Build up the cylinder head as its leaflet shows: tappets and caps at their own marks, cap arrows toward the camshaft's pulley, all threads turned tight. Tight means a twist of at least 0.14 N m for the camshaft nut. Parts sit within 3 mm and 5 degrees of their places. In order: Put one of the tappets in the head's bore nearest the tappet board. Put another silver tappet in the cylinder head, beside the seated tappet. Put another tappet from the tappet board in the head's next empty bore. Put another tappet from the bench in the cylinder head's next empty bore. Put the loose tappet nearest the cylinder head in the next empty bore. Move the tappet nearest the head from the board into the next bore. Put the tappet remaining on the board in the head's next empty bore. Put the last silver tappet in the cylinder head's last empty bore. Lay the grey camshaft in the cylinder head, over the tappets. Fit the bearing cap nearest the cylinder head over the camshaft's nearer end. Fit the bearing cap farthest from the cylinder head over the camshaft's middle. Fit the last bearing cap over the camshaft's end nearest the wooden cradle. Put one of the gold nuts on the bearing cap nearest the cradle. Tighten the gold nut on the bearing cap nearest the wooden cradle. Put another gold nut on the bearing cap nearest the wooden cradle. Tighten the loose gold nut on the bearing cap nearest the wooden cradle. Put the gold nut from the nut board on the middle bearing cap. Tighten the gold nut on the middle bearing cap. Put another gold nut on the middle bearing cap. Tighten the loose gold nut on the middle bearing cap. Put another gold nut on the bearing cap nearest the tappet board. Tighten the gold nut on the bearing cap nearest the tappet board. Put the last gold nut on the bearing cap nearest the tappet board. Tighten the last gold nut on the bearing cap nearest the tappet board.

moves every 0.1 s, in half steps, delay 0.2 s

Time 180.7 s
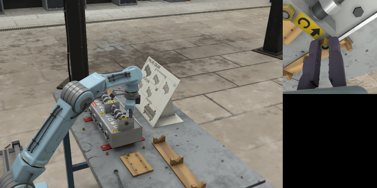C526 R493690580500600500518500598012e444635516

R506500494499608498500
R506500494497608499500
R504500492498608501500
R504500492499610498500
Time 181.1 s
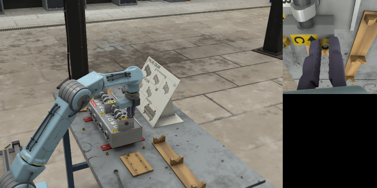C526 R494690580500600500584500554012e442634518

R501500491499608498500
R501500491499604498500
R500500492497604499500
R498500494498598501500e489498505
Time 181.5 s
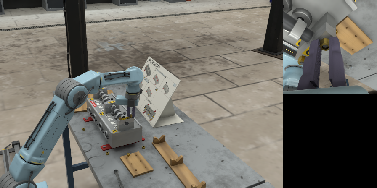C526 R494690579500600500597500476012e438633521

R498500494500578500500
R499500496499552498500
R501500496499524498500
R501500497500508500500
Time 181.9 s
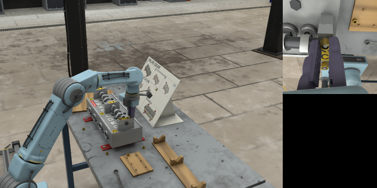C526 R494690578500600500563500422012e435633522

hold
hold
R501500497500498500510
R501500497500498500508
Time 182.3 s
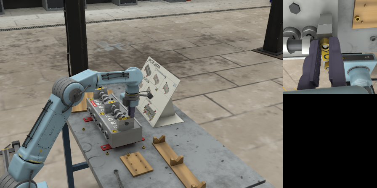C526 R494690578500600500557500418012e435633523

hold
hold
R502500499500490500500
R503500497500474500500
